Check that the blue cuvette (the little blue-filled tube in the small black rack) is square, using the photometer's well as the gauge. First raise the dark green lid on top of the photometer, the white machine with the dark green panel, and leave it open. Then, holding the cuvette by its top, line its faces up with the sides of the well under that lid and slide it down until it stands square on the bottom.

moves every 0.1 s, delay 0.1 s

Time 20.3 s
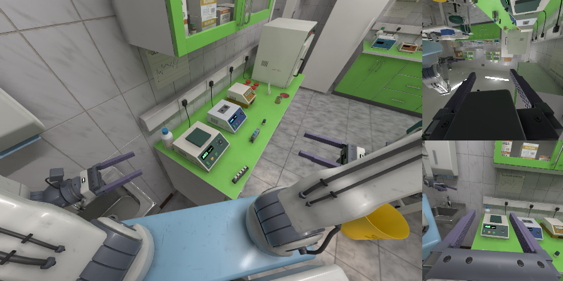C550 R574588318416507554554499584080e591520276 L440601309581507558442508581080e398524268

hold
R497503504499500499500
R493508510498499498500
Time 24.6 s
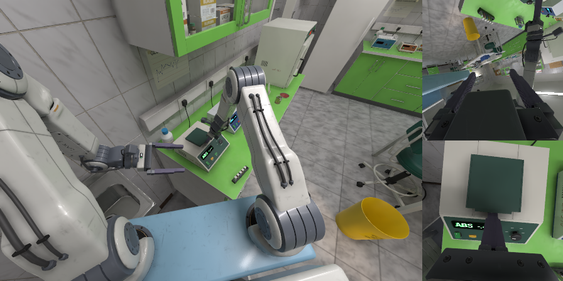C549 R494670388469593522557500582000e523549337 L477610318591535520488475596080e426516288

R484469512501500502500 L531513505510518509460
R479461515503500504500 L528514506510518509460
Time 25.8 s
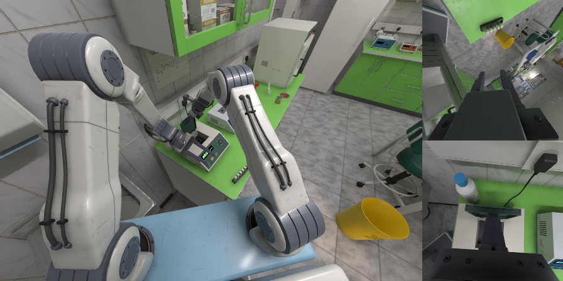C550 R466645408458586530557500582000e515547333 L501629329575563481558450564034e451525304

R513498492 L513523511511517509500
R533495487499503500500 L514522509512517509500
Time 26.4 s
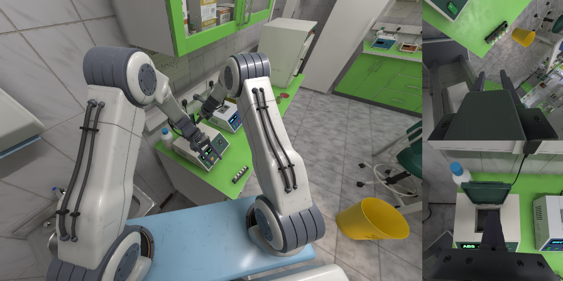C550 R483642402460586531564502577000e521539331 L508641334556579475582452531034e462530308

R565488484495514499534 L518516501513516509500
R565488484496514499500 L518516500513516509500
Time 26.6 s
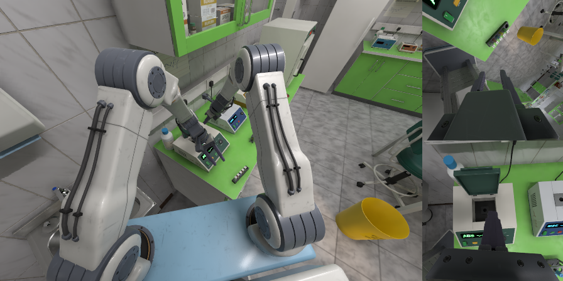C550 R494640400463587531570504571000e527535328 L512644334549584476587454519034e467531308

R565488483496514500500 L518515500514516509500
R565488482496514500500 L518515499514516508500
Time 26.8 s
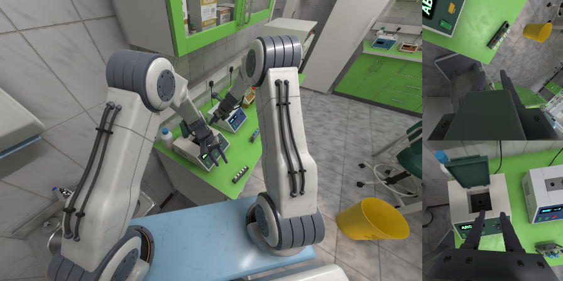C550 R506638397465588532576506565034e532530326 L515647334542588478591458507034e471531307

R564489481496514500500 L518515499514516508500
R564489480497514499500 L518516499514516508500
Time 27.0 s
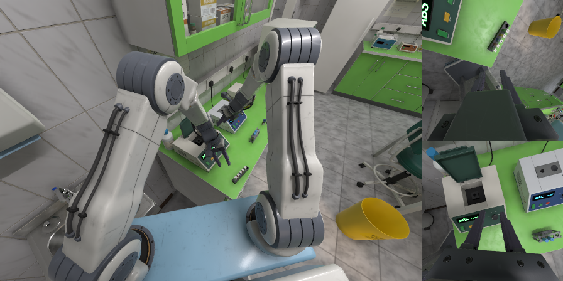C550 R517636394468589533581508558034e538527323 L518649334536592482593463494034e476532306

R564489479498514499500 L518516501514516508500
R564488479498514499500 L517517502514517507500
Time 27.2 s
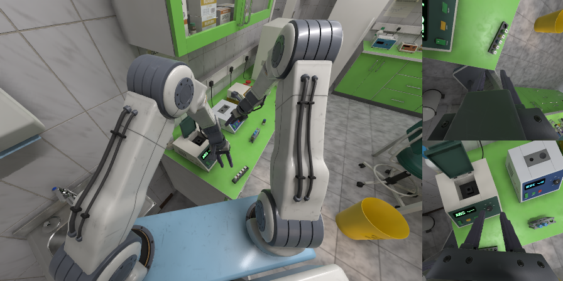C550 R529634390471589534586508551034e543524320 L521652334529595487593469482034e480532304

R563488478498514499500 L517517504514517506500
R563489478498514499500 L517519505515516506500
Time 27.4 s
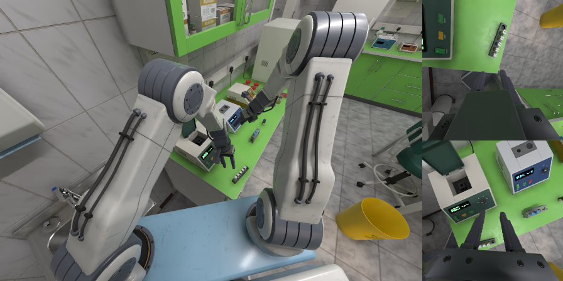C550 R540632386474590536590508543034e548521316 L524655334524597492592475470034e484534303

R560489478499514499500 L518520507515516505500
R550491481500512499500 L520521509515517505500
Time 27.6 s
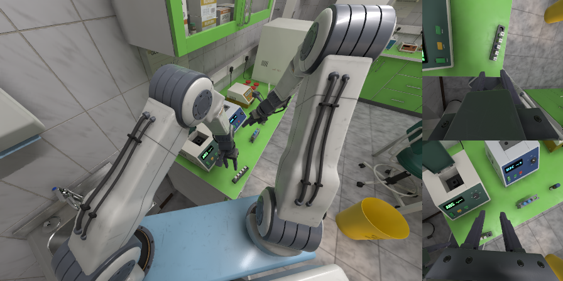C550 R551630382478590537593509535034e552518312 L527659335520598499589481459034e488536302

R536493486500509499500 L521522510514517504500
R520497492 L523524510514517503500
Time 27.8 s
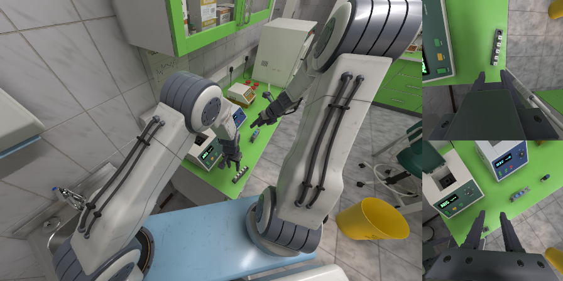C550 R560628379481590539596508528034e555517308 L531662337517598505585488448034e492538301

R509499496499502500500 L524524509514517501500
L521520507511514500500
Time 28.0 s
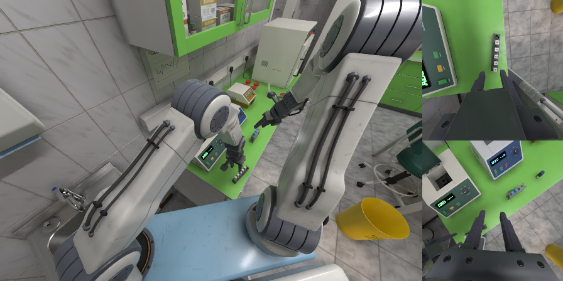C550 R563628378482590539596508526034e557516307 L535667339516598512579494439034e496542301

L516514504508511500500
R499500500 L509508502
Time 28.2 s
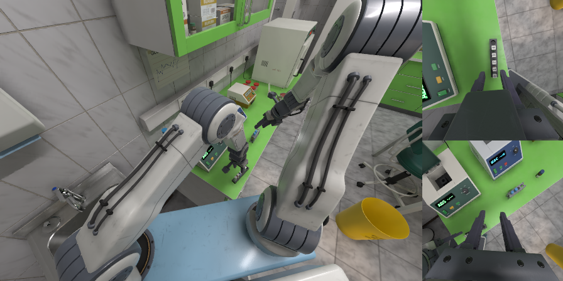C550 R563628378482590539596508526034e557516307 L538670340518597517573498432034e500546301

hold
hold
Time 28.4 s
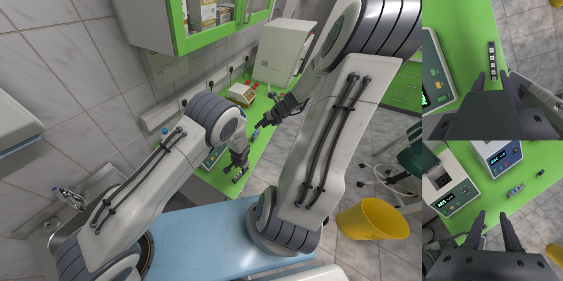C550 R563628378482590539596508526034e557516307 L540672340518597518571500429034e501547300

L500500500
hold
L500501500
L502505501
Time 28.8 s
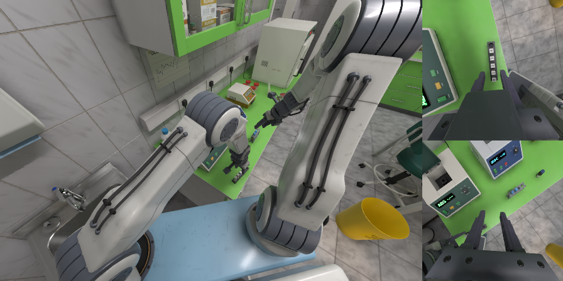C550 R563628378482590539596508526034e557516307 L540672340518597518571500429034e501548301

L504513503
L507524505
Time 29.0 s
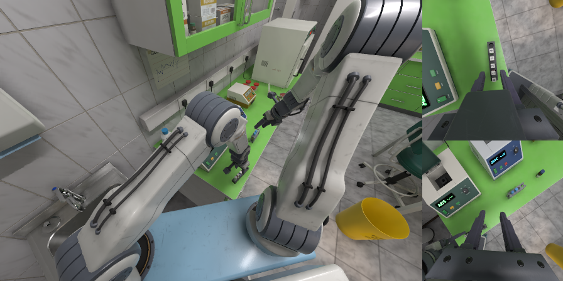C550 R563628378482590539596508526034e557516307 L540672340518597518571500430034e502548301

L509532506
L508531506
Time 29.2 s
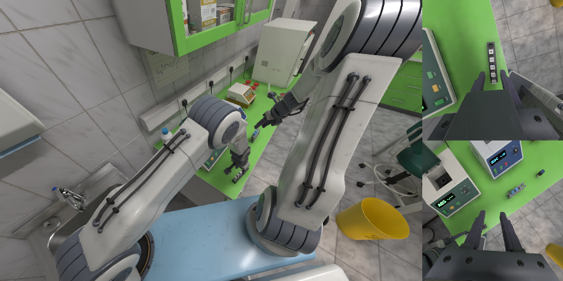C550 R563628378482590539596508526034e557516307 L541676341518597518571500429034e503551302

L506525505
L503516503
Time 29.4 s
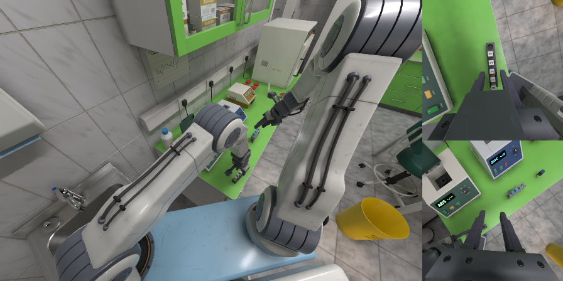C550 R563628378482590539596508526034e557516307 L543682342518597518571500429034e505557303

L501510502
L501504501
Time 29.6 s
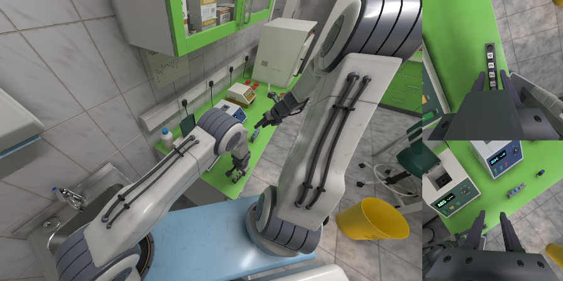C550 R563628378482590539596508526034e557516307 L544685343518597518571500429034e505561304

hold
hold
